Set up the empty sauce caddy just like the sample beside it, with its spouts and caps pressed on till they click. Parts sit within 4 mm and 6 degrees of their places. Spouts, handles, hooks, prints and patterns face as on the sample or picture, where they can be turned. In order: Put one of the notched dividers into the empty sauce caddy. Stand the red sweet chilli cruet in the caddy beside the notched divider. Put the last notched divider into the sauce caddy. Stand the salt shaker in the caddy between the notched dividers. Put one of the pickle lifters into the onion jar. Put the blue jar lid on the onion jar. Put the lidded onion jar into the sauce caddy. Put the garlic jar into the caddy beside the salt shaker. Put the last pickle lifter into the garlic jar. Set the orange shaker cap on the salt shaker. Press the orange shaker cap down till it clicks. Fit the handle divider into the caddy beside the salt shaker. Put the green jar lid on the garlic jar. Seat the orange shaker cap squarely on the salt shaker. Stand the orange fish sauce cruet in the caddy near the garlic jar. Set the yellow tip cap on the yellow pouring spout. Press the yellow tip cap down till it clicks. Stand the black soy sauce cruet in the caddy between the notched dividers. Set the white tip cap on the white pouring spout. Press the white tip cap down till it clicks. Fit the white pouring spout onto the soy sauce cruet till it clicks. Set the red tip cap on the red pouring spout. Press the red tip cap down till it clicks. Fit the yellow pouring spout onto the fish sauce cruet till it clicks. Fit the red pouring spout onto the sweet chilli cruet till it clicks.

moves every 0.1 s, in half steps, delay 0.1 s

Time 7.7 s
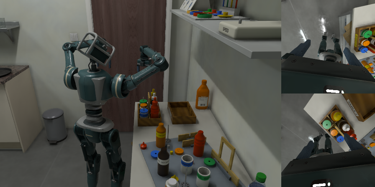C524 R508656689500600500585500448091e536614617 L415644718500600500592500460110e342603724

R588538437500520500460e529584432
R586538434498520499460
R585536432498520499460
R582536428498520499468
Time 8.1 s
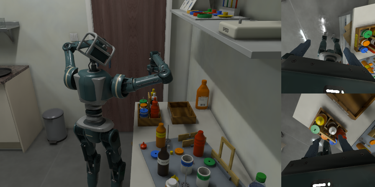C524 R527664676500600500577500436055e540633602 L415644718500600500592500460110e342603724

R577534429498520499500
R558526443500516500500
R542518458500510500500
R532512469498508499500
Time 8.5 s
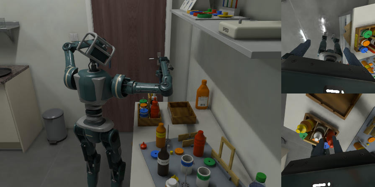C524 R542670662499600500568501427028e539647592 L415644718500600500592500460110e342603724

R529512469498508499500e492522480 Le500500500
R534514463498508499500e488516472 Le500500500
R548522443498512499500e481522455
R561528423500518500500e472526443
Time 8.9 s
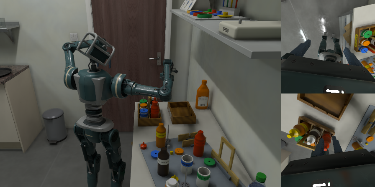C524 R549673655500600500564500423028e536652586 L415644718500600500592500460110e342603724

R567534412500520500500e465526439
R564536410500520500500e464512443
R561534411498518499500e463498445
R557532408498518499500e460488445
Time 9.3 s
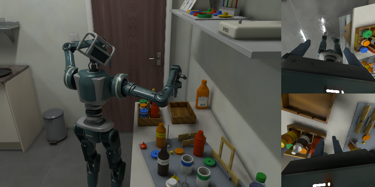C524 R563681636499600500552501414028e529655573 L415644718500600500592500460110e342603724

R554532406500518497500e461480451
R552532402501518498500e460468452
R548536401500520500500e464470460
R544540404498520499500
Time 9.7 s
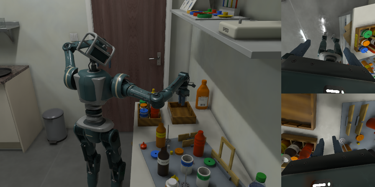C524 R574687618500600500541500409028e522651565 L415644718500600500592500460110e342603724

R539548407498518499500
R534558411500514500500
R528572419500512500500
R520586433501508498500
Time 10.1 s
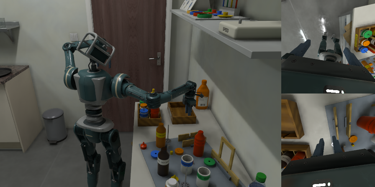C524 R583700596499600500528500404028e516650559 L415644718500600500592500460110e342603724

R513594458501504498500
R507594480e505522503
R502574494e508520506
R500548500
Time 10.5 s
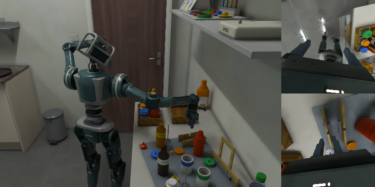C524 R586719587500600500525500403028e516654559 L415644718500600500592500460110e342603723

R499522502
hold
hold
hold
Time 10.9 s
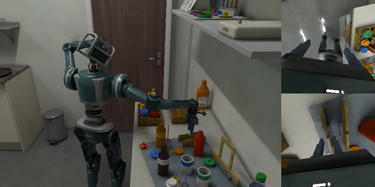C524 R586724587500600500525500403028e516654560 L415644718500600500592500460110e342603723

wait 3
R500512503497500500500
R502524504497498500500
R502534504
R500540503
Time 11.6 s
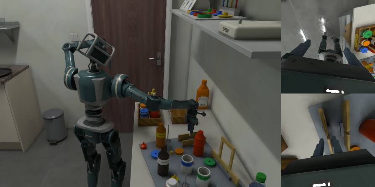C524 R586726588500600499526499403028e517654560 L415644718500600500592500460110e342603723

R500538503
R500530500
R500520500
R500512500
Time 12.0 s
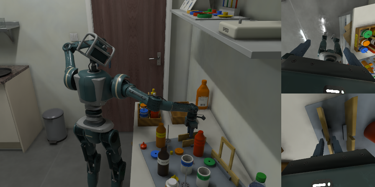C524 R586734588500600499526499404028e519655562 L415644718500600500592500460110e342603723

R500506500
hold
hold
R500500500500500500472
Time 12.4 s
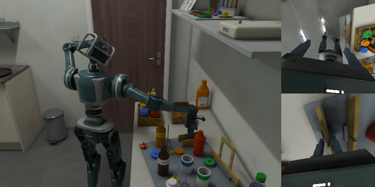C524 R586735588500600499526499404028e519656562 L415644718500600500592500460110e342603723

hold
hold
hold
hold
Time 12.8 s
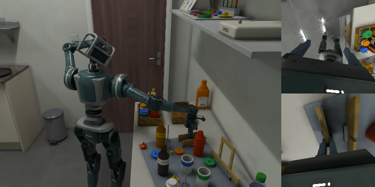C524 R586735588500600499526499404009e519656562 L415644718500600500592500460110e342603723

hold
R500496500
R500484500
R500468500
R500440500
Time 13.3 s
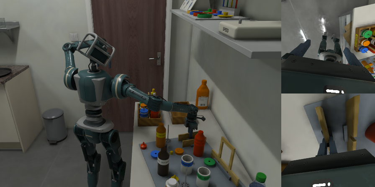C524 R586734588500600499526499404009e519655562 L415644718500600500592500460110e342603723

R499418504e488488489
R499420529500502500500e495494497
R500436556500504500500
R500460583499506502500
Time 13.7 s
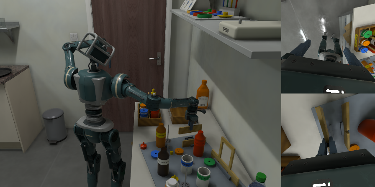C524 R586719591500600499526499403009e517653560 L415644718500600500592500460110e342603724

R499478602499508502500
R501492613500508500500
R501498613500510500500
R499500612500510500500
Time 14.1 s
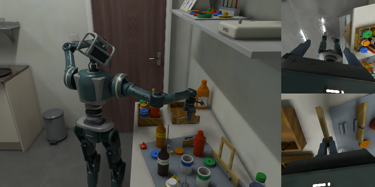C524 R585713614500600499519499402009e527651570 L415644718500600500592500460110e342603724

R499500612503510500500
R501498613503510500500
R501498613500510500500
R499500612500510500500
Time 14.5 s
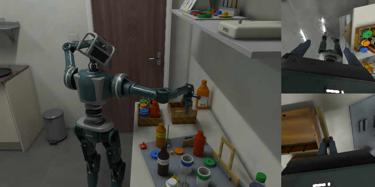C524 R585713639500600500512500401009e536650585 L415644718500600500592500460110e342603724

R499502612500508500500
R498506606501506498500
R499512595501506498500
R499522563
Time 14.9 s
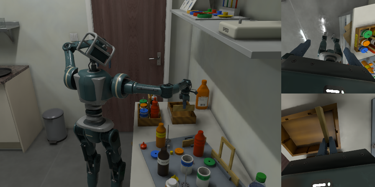C524 R584715662500600499506499400009e542650602 L415644718500600500592500460110e342603724

R501524533
R500516510
hold
hold
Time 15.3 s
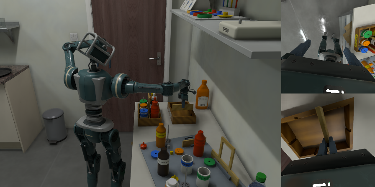C524 R584719669500600500505500400009e543650607 L415644718500600500592500460110e342603724

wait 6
R501500498
hold
hold
hold
R499506502
R497514500e501494506 Le498500499
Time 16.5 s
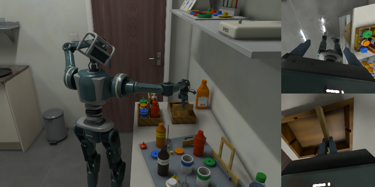C524 R584719669500600500505500400009e543650606 L415644718500600500592500460110e342603724

R497528500
R499536502
R500548500
R500548500
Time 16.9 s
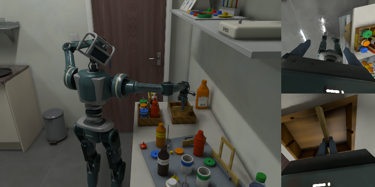C524 R584725669500600500505500400009e543651608 L415644718500600500592500460110e342603724

R500542500
R500532500
R500520500
R502510501
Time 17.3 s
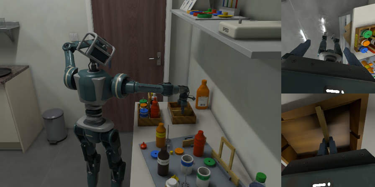C524 R584734669500600500505500400009e543652610 L415644718500600500592500460110e342603724

R500504500
hold
hold
hold
R500500500500500500510
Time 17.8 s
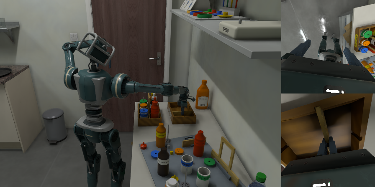C524 R584735669500600500505500400009e543653610 L415644718500600500592500460110e342603724

R500500500500500500508
hold
hold
R500492500
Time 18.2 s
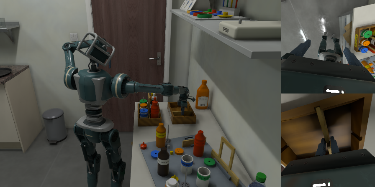C524 R584735669500600500505500400017e543653610 L415644718500600500592500460110e342603724

R500478500
R500454500
R500428500
R500414490
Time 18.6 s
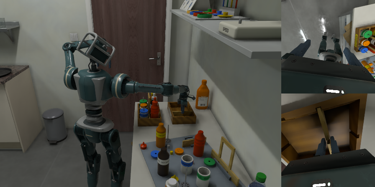C524 R584730669500600500505500400017e543652609 L415644718500600500592500460110e342603724

R500416468
R502430442499496502500
R504448417499492502500
R506464401500488500500
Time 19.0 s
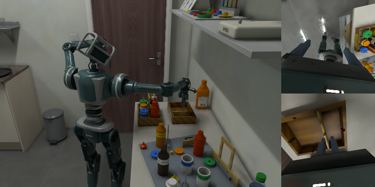C524 R584712662500600500506500400017e542649600 L415644718500600500592500460110e342603724

R506474394500486500500
R506480391500484500540
R506482391500484500540e464512433
R506482391499484502540e462514439
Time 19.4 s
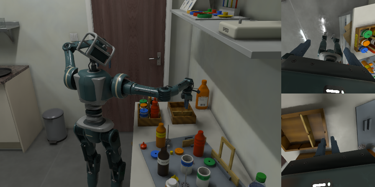C524 R586705640500600500516500401022e535650583 L415644718500600500592500460110e342603724

R507482393499484502540e464514447
R507482393500486500540e464508450
R506482391500486500536e465506456
R506480391500484500500e466508461
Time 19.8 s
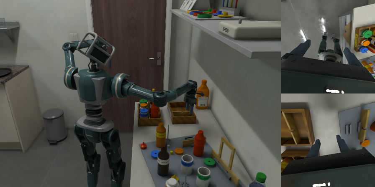C524 R588701614500600500528500404063e525653569 L415644718500600500592500460110e342603724

R506480394500484500500e467508467
R506484391500484500500
R507482393500484500500
R507480393497486500500
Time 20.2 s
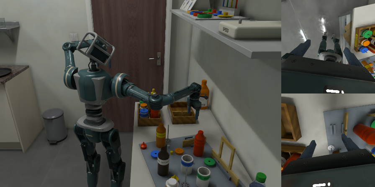C524 R590696590500600501540501408085e519653562 L415644718500600500592500460110e342602724

R507480393497486500500
R506482391500484500500
R506482391500484500500
R507484397498488499500
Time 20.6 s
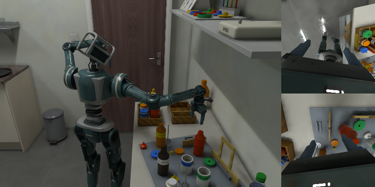C524 R591692567499600500550501413085e517650560 L415644718500600500592500460110e342602724

R508492403498492499500
R505504423498494499500
R505518455
R504520481
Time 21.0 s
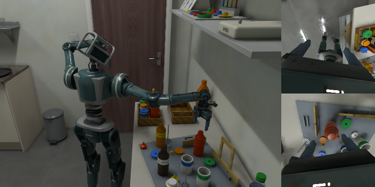C524 R592691549499600500554501416085e519648562 L415644718500600500592500460110e342602724

R502510494500500500500
hold
hold
hold
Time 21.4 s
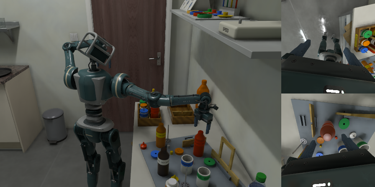C524 R593693547499600500555500416085e520649563 L415644718500600500592500460110e342602724

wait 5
R499502502
hold
hold
hold
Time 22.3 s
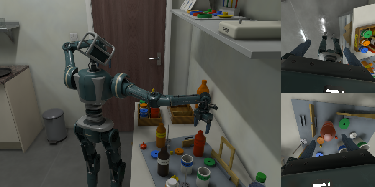C524 R593694547499600500555500416085e519649562 L415644718500600500592500460110e342602724

R500510503498500499500
R502524504
R500538503498500499500
R499546502
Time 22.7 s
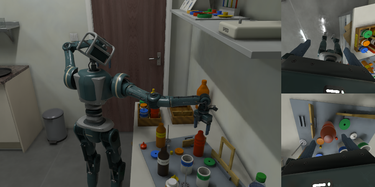C524 R593697547500600499555499416085e519650562 L415644718500600500592500460110e342602724

R500552500
R500554500
R499546502
R499534502
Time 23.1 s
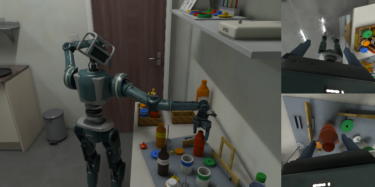C524 R593709547500600499555499416085e518656561 L415644718500600500592500460110e342602724

R500522500
R501512498
R500506500
hold
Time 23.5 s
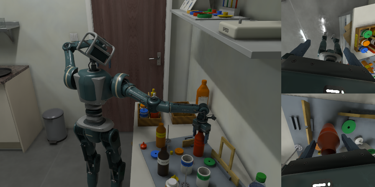C524 R593712547501600499555499416085e518657562 L415644718500600500592500460110e342602724

hold
R500500500500500500477
hold
hold
hold
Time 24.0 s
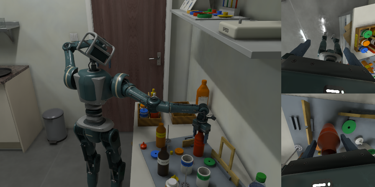C524 R593712548501600499555499416071e518657561 L415644718500600500592500460110e342602724

hold
hold
R500496500
R500484500
R500464500
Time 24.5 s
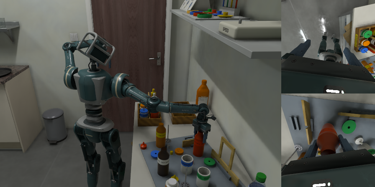C524 R593712547500600499555499416066e518657561 L416644718500600500592500460110e342602724

R501434506
R498412516
R501418547500504500500
R503440576500508500500
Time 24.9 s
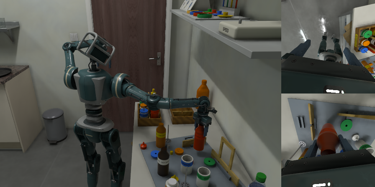C524 R593699550500600499554499416066e518652561 L416644718500600500592500460110e342602724

R504464598500512500500
R503480610500514500500e510510510
R501488616500516500500
R502492614500518500500
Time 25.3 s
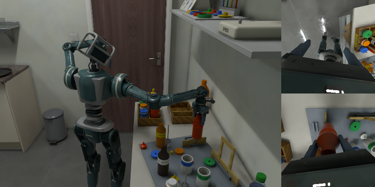C524 R593693575500600498545498411066e520652563 L415644718500600500592500460110e342603723

R502492614502518501500
R504492616502516501500
R504492616500516500500
R502492614500518500500
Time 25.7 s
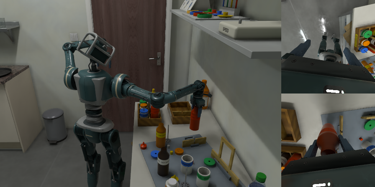C524 R594692596500600499535499406066e524652567 L416644718500600500592500460110e342603723

R502492614501518498500
R502492614501518498500
R502492614502516501500
R502490614502516501500
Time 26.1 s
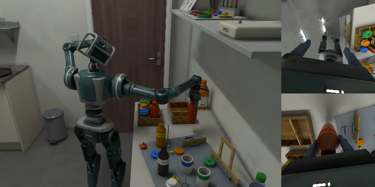C524 R594692621500600499522499402066e532650577 L416644718500600500592500460110e342603724

R505490614501518498500
R504492613501518498500
R501498609500512500500
R501506599500508500500e520492575
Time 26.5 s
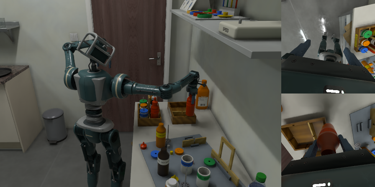C524 R595692646500600500510500400066e539648593 L416644718500600500592500460110e342603724

R501514567e511494550
R501516533501502498500e501496523
R500510507
R498500499
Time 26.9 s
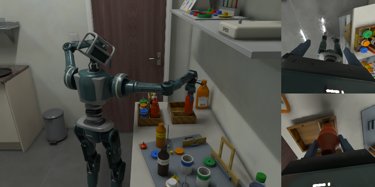C524 R595696658500600500506500400066e542647604 L416644718500600500592500460110e342603724

hold
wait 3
R500494500
hold
hold
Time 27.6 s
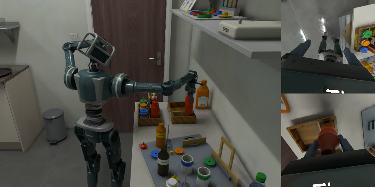C524 R595696658500600500507500400066e542647604 L416644718500600500592500460110e342603724

hold
hold
hold
R497492500
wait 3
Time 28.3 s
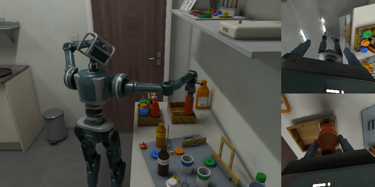C524 R595696658500600500507500400066e542647604 L416644718500600500592500460110e342603724

R500502500
R502510501498500499500
R500522500
R499532502
R498540499
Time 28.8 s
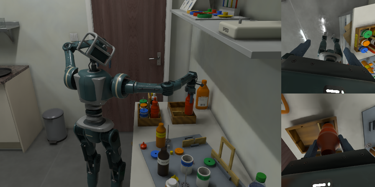C524 R596699659501600499507499400066e542648604 L416644718500600500592500460110e342603724

R498542499
R498536499
R500526500
R500514500
